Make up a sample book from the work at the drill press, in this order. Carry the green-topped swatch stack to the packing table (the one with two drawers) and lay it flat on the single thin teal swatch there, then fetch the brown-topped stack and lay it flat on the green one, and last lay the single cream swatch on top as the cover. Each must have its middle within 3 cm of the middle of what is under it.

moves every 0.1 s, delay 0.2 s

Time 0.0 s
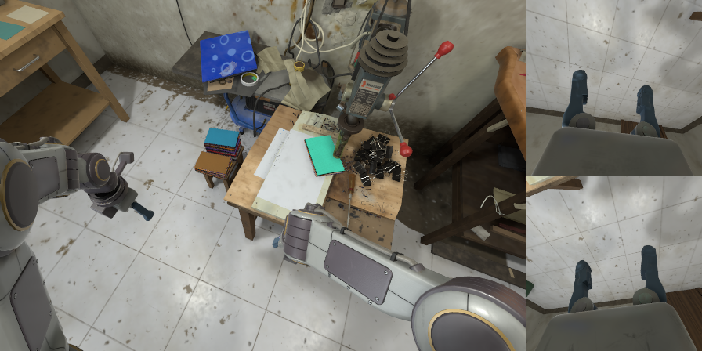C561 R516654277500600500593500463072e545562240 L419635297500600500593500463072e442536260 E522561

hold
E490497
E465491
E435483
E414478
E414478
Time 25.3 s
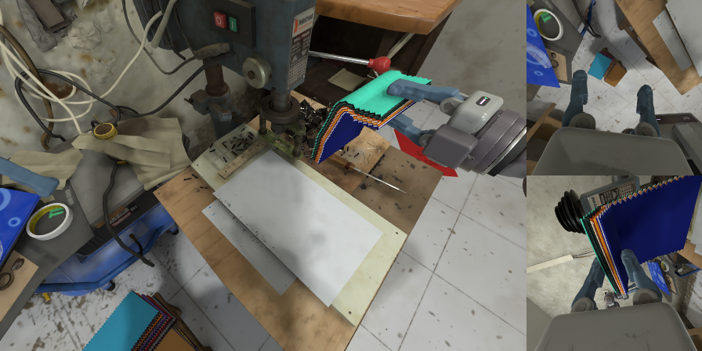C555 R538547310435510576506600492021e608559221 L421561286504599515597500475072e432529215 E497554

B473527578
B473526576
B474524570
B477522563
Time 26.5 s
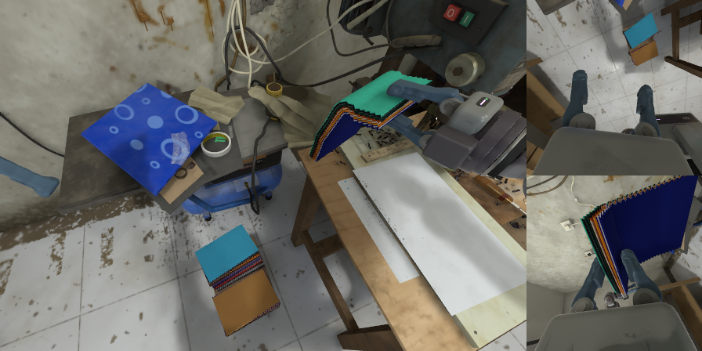C555 R538547309435510576506600492021e607559221 L422562286504599515597500475072e432529215 E497554

B493529556
B492534566
B491537573
B491538576
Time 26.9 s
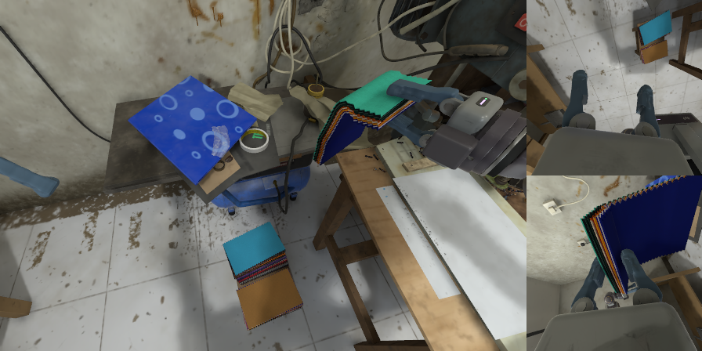C555 R538547309435510576506600492021e611559219 L421561286504599515597500475072e435529217 E497554

B490539577
B490538575
B491535571
B493531563
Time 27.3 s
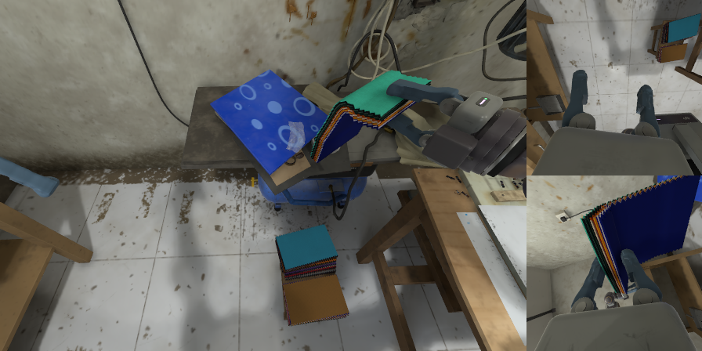C555 R537547309435510576506600492021e608559221 L421561286504599515597500475072e432529215 E497554

B494526552
B496520540
B497513526
B499506512
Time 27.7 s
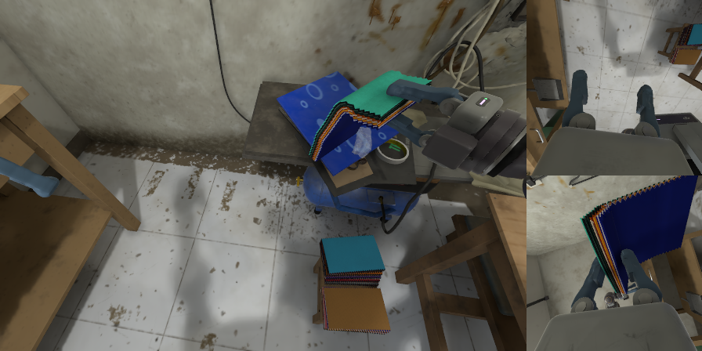C555 R537548309436510576506600492021e608559221 L421561286504599515597500475072e433529215 E497554

B501504508
B504508517
B506516532
B508523546
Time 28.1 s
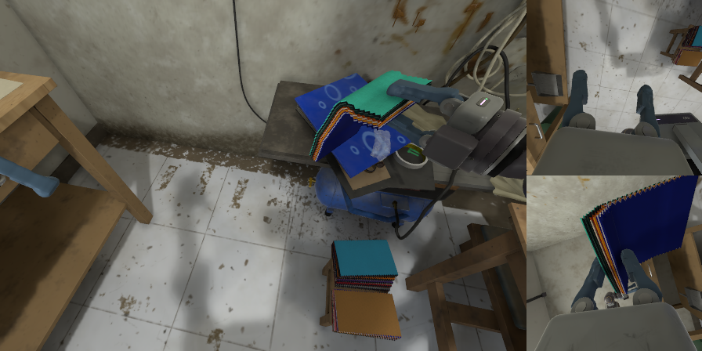C555 R538547309435510576506600492021e607559221 L422562286504599515597500475072e432529215 E497554

B510529558
B512534567
B513537573
B513539576
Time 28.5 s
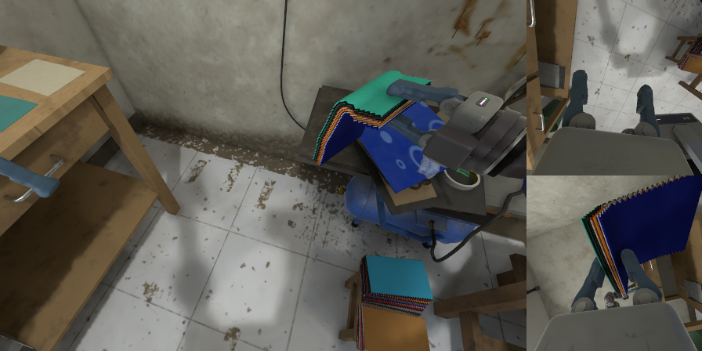C555 R538547309435510576506600492021e608559221 L421561286504599515597500475072e432529215 E497554

B512539577
B512538574
B511534569
B510530561
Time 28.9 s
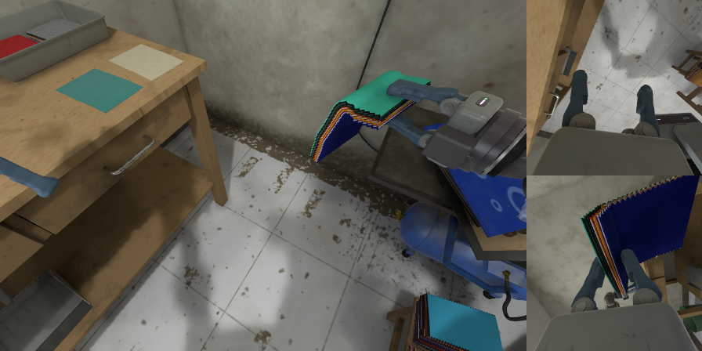C555 R537547309435510576506600492021e608559221 L421561286504599515597500475072e433529215 E497554

B509525551
B507519538
B504512524
B502505510
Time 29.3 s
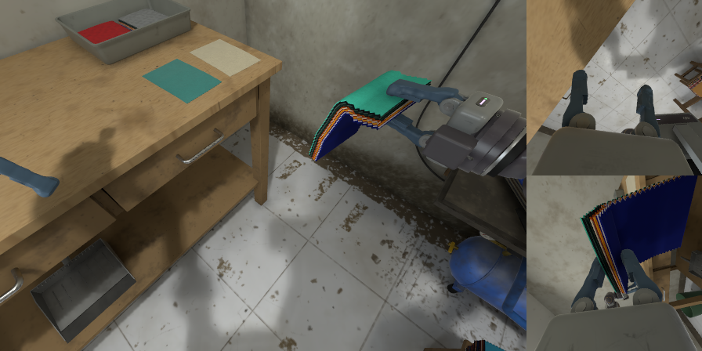C555 R537547309435510576506600492021e608559221 L421561286504599515597500475072e433529215 E497554

hold
hold
hold
hold
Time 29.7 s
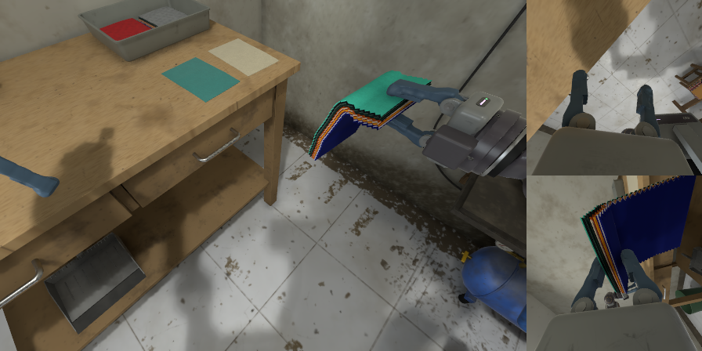C555 R538547309435510576506600492021e608559221 L421561286504599515597500475072e432529215 E497554

hold
hold
hold
B503501501
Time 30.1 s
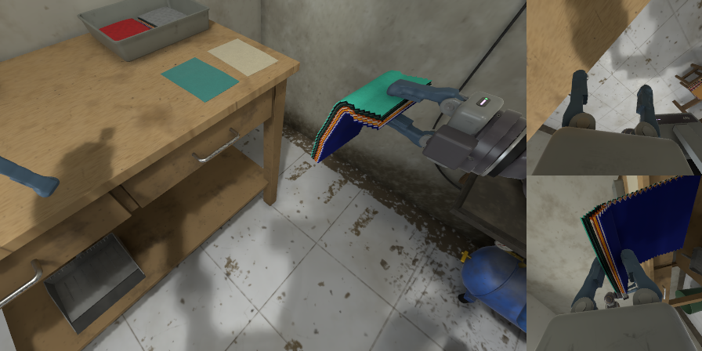C555 R538547309435510576506600492021e608559221 L421561286504599515597500475072e432529215 E497554

B511505503
B524511507
B537516510
B547521513
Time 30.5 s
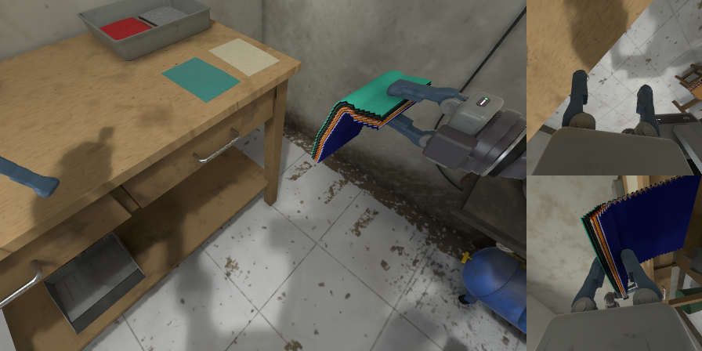C555 R538548309435510576506599492021e608559222 L422562286504599515597500475072e432528216 E497554

B554524516
B558526517
B559526517
B556525516
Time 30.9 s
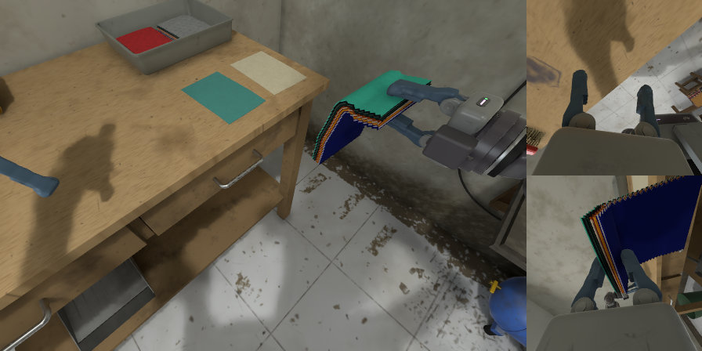C555 R538547309435510576506600492021e610559217 L421561286504599515597500475072e434529212 E497554

B551523515
B543519512
B533515509
B520509506
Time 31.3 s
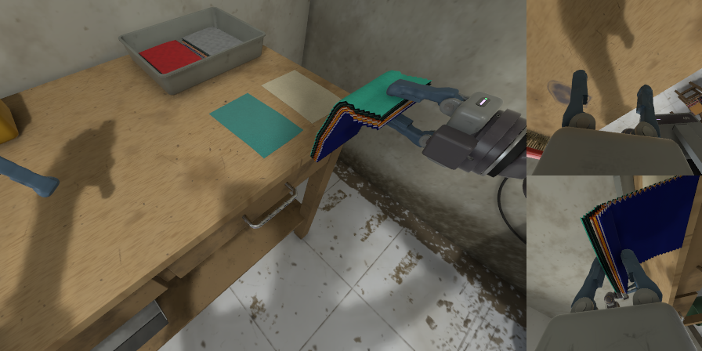C555 R538547310435510576506600492021e608559220 L421561287504599515597500475072e433529214 E497554

B508504503
hold
hold
hold
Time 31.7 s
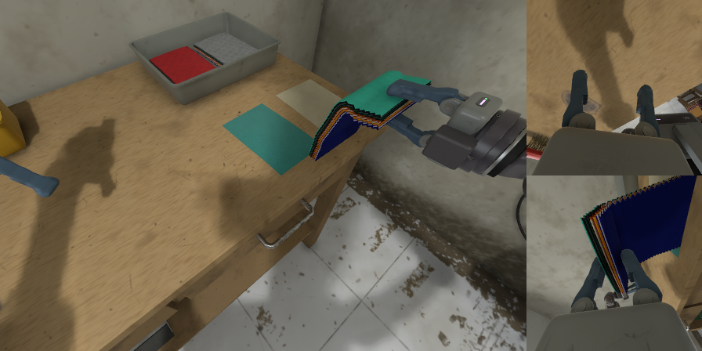C555 R538547309435510576506600492021e608559221 L421561286504599515597500475072e432529215 E497554

hold
hold
hold
hold
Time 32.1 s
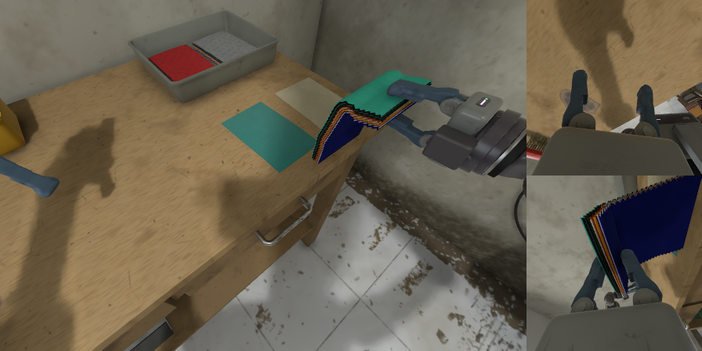C555 R538547309435510576506600492021e608559221 L421561286504599515597500475072e432529215 E497554

hold
hold
R488501508
R476502517500499500500
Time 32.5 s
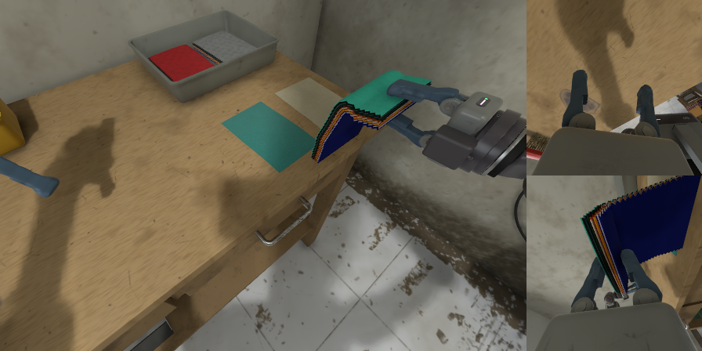C555 R538547309435510576506600492021e608559221 L421561286504599515597500475072e432529215 E497554

R460503529500498500500
R449503537500497500500
R442503541501497500500
R439504542501497500500
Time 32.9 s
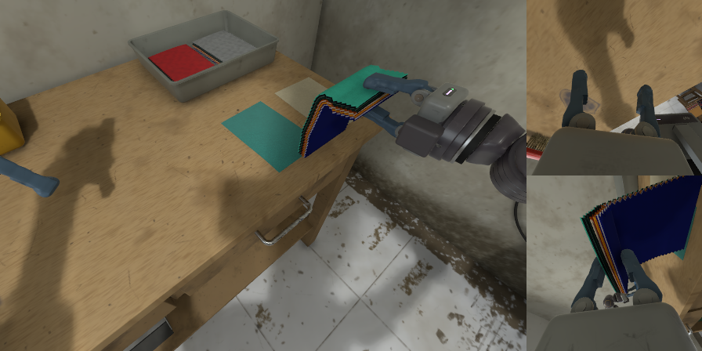C555 R527548317434510575506599492021e601554229 L421561286504599515597500475072e432529215 E497554

R438504542501497501500
R438505542501496501500
R438505542
R442506540500497501500
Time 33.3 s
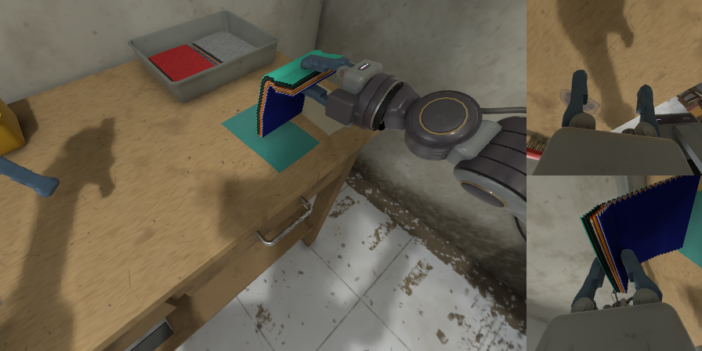C555 R510549329432510573507599492021e588550240 L421561286503599515597500475072e432529215 E497554

R459510527
R480516511500499500500
R502519494498499498500
R516521482495500495500
